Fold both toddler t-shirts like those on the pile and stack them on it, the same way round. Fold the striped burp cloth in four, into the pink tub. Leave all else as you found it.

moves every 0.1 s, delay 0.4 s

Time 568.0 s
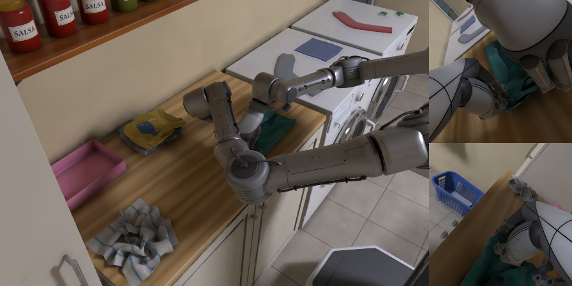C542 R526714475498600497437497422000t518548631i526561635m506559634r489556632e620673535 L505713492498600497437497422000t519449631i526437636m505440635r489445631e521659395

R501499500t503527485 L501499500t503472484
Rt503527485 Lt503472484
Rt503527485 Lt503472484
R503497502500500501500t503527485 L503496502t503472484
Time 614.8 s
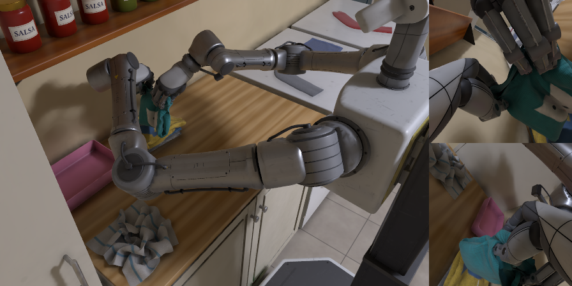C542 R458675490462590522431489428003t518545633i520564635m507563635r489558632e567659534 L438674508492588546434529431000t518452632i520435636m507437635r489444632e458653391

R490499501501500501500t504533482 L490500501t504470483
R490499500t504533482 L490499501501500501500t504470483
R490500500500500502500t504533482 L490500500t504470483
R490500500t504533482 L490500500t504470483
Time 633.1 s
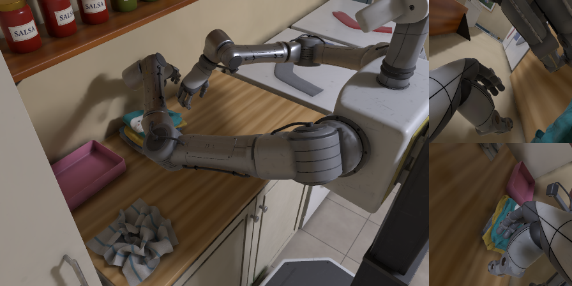C542 R480693521491593535426517435053t513516634i525585635m507585635r489586632e583658546 L454693544495587549435534432053t513484634i525415635m506414635r489414632e470661422

hold
R506498504499501501500 L501495496498498500500
R510496509 L500492492497496501500
R512495512498501501500 L500491490497495501500
R512496512498501501500 L501492490497495501500
R511497512498501501500 L500492490496495501500
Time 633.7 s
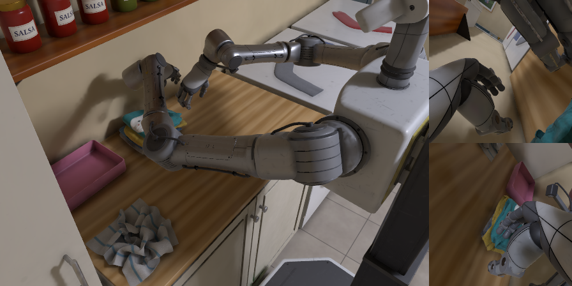C542 R480693521491593535426518435053t513516634i525585635m507585635r489586632e583658546 L454693544495587549435534432053t513484634i525415635m506414635r489414632e470661422

R510496511498501501500 L500492490496495501500
R510496510498502501500 L501492490497495501500
R510496509498502501500 L501493490497495501500
R509496509498501501500 L501493490497494501500
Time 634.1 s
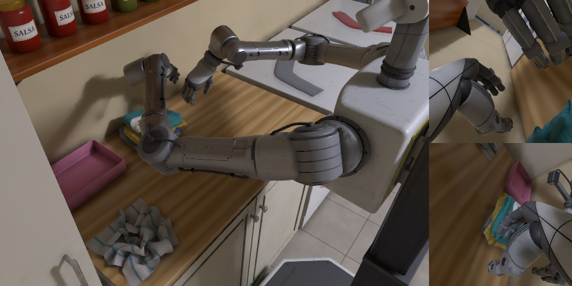C542 R484692526490594533425515436053t513516634i525585635m507585635r489586632e589659549 L453690540490589544440530426053t513484634i525415635m506414635r489414632e467660417

R508497509498501501500 L502493490497494501500
R508498508498501501500 L502494489497495501500e495493494
R508498508498501501500 L502495489496495501500e496493495
R507498507498501501500 L502495490496495501500
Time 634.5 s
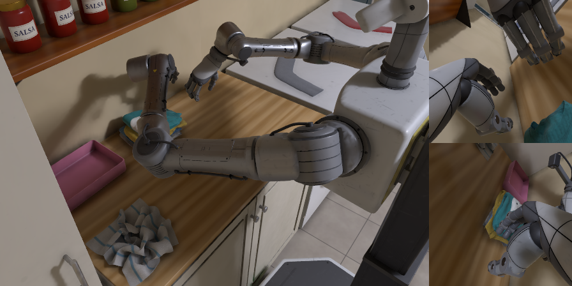C542 R488691530489595530423511437053t513516634i525585635m507585635r489586632e594659551 L453687536486591539445525420053t513484634i525415635m506414635r489414632e464658413

R506498506498501501500t500501500 L503496490497495500500
R505499506498501501500 L503497489497493500500
R505499505i500499500m500499500r500499500 L503497489497492499500t500499500i500501500m500501500r500501500
R504499505499502501500 L503497489497491498500
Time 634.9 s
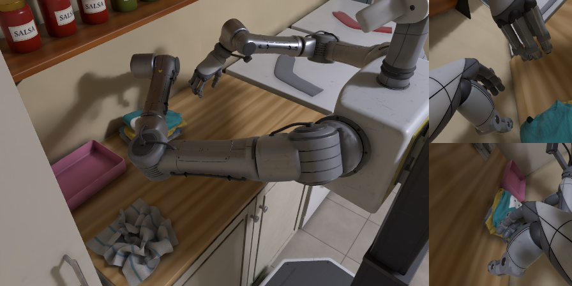C542 R491690534488595527422508438053t513516634i525585635m507585635r489586632e599659553 L453685531482593533452520415053t513484634i525415635m506414635r489414632e462656409

R503499505498502501500t500501500 L503497488497491498500
R503499506498501501500 L504497488497491499500
R503499506499501501500r500499500 L504497488497491499500t500499500m500501500r500501500
R503499507499502501500i500499500m500499500 L504497488497491498500t500496500i500502500
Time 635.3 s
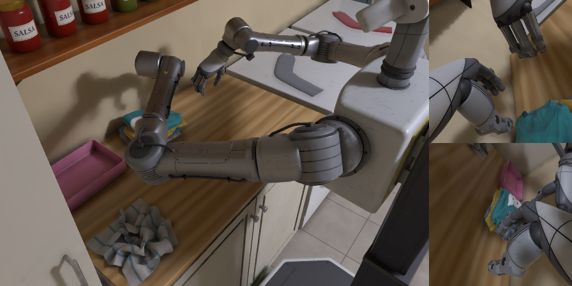C542 R493690537487596525421506438052t513517634i525585635m507585635r489586632e602659554 L454684527479594526461516409053t513484634i525415635m506415635r489414632e461656406

R502499507499502501500t500501500r500499500 L505497488497491498500t500499500i500501500m500501500r500501500
R501499506499501502500t500505499i500498500r500499500 L505498488497491498500t500498500m500501500
R500499506499501502500t500502500m500499500r500499500 L506498487497491498500t500494499i500503500m500503499r500501500
R500499506498501501500t500503500i500498500 L506498487497492499500t500500501i500500501m500501500
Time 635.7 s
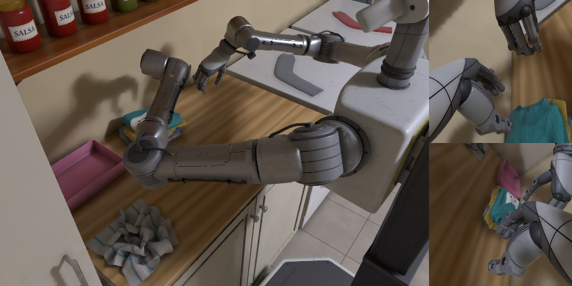C542 R494690540486596523420503440051t513517634i525584635m507584635r489585632e604660554 L455683522478596519474513404051t513483634i524416635m506416635r489415632e461656403

R499499506498501501500t500499500i500499500m500499500r500499500 L505498487496492499500t500496500i500502500m500502500r500501500
R499499506499501501500 L506498487496491498500t500503500i501500500m500500501
R498499506499502501500t500499500m500499500r500499500 L507497486497491498500t500501500i500501500r500501500
R498499505499502501500 L507498486497491498500
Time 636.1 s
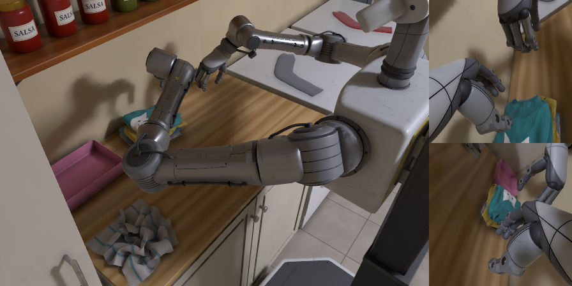C542 R494690543485597521419500442046t514520634i525583635m507583635r489584632e606660555 L457683517479597512488510401046t514479634i524417635m506417635r489416632e460657400

R497499505499501502500t500501500i500499500m500499500r500499500 L507498486497491499500r500501500
R497499505499501502500t500504500i500498500 L508499486497491499500m500501500
R497499504499501501500t500501500i500499500 L507499487497492499500
R498499502499501501500 L505499492498495499500
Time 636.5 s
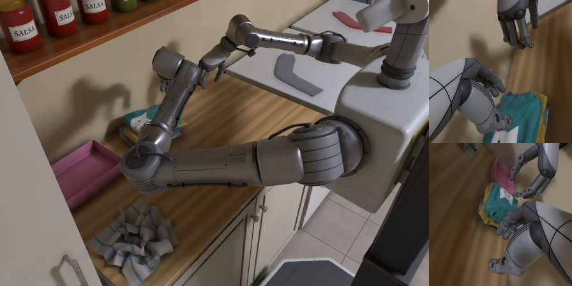C542 R493690546484597519417498444046t513519634i524582635m507582635r489583632e606660555 L459682511481598505501505400045t514479634i525418635m506418636r489417632e460657399

L502499497
hold
hold
hold
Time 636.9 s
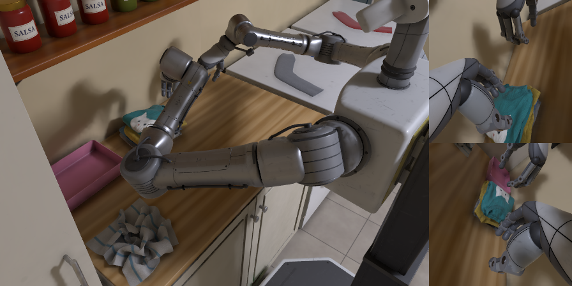C542 R492690548483597518417495445043t514522634i524580635m506581635r489582632e605661554 L462682505482598498515501401045t514480634i525419635m506419636r489418632e460658397

hold
L500499499
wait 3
B496500502
B484500507
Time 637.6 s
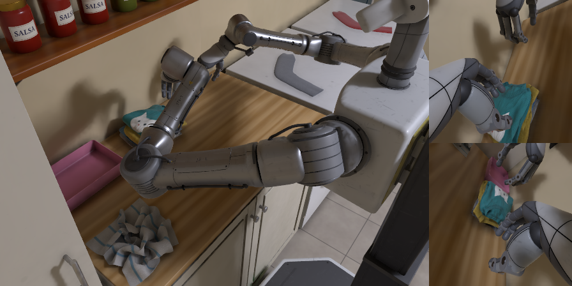C542 R491690548482597517416494445044t514521634i524581635m506581635r489582632e605661554 L462682504483598497516500401045t514480634i525419635m506419636r489418632e460658397

B468501514
L504496495 B456501519
B451500521
B456500519
B467500514
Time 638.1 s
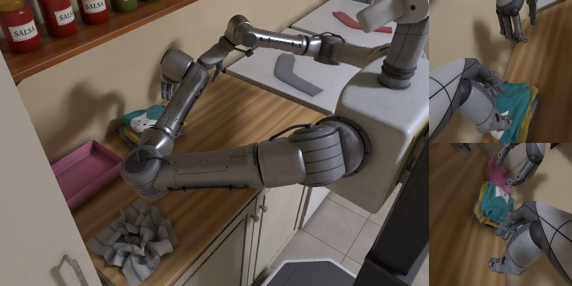C542 R491691546482597517417494445044t514521634i524581635m506581635r489582632e606661553 L462683502483598497517500401045t514480634i525419635m506419636r489418632e462658394

B484501507
B494504510
B494510524
B487517542
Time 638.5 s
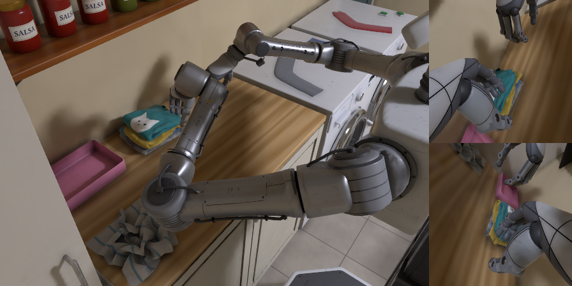C542 R500688524480597517420494440044t514521634i524581635m506581635r489582632e612661539 L473681478482598497523501403045t514480634i525419635m506419636r489418632e477658372

B481523554
B478526559
B479525556
B484520545
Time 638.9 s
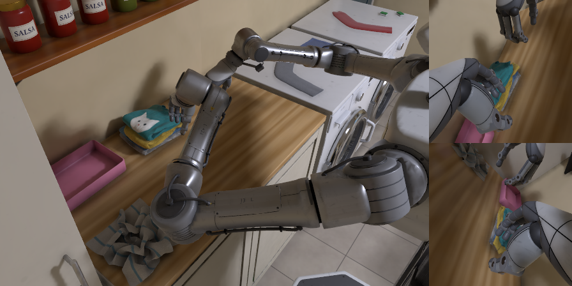C542 R495691517480597514423494437044t514521634i524581635m506581635r489582632e608661534 L471683470483598494527499404045t514480634i525419635m506419636r489418632e481658362

B490512528
hold
hold
hold
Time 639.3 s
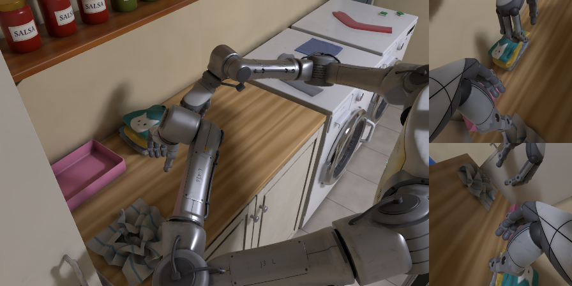C542 R478689477478597512435495425044t514521634i524581635m506581635r489582632e586661516 L462681427484598493542501409045t514480634i525419635m506419636r489418632e489658324

hold
hold
hold
hold
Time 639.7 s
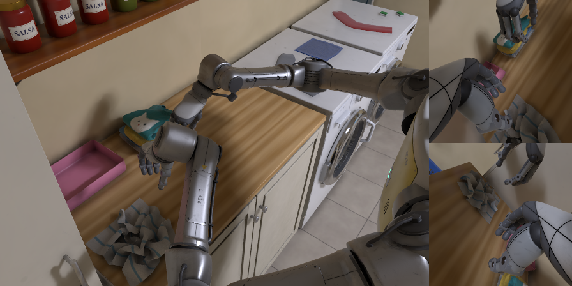C542 R474690468478597511438494422044t514521634i524581635m506581635r489582632e580661510 L460682417485598492547500412045t514480634i525419635m506419636r489418632e493658315

hold
hold
hold
R493501490500499500500r500499500 L506505492501497501500t500499500i500501500m500501500r500502500
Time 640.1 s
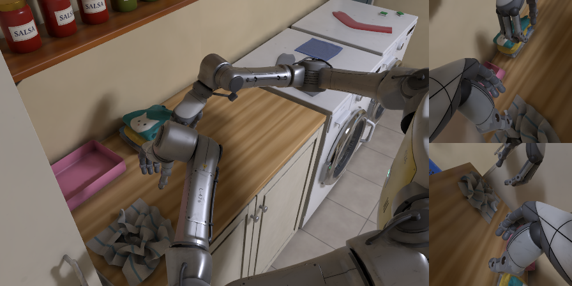C542 R474689467477597511438494422044t514521634i524581635m506581635r489582632e580661510 L460682416484598492547500412045t514480634i525419635m506419636r489418632e493658314

R484504482 L511511484503493501500t500494499i500503499m500502499r500504500
R479505477500499500500 L512515481503492501500t500499500i500501500m500502500r500502500
R480504478500498500500t500501500i500499500m500499500 L511515482503492501500t500497500i500504500m500504500r500503500
R482505480t500504499i500498499 L511514484503492501500t500495500i500503500m500502500
